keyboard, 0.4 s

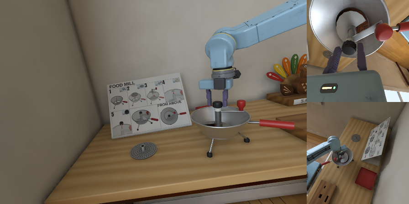R 221 174 471, -1 100 1, 75 1 -66, 42. Camera 338, -4 26 96, 99 17 0

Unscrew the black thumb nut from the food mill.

> a14 s6 e44
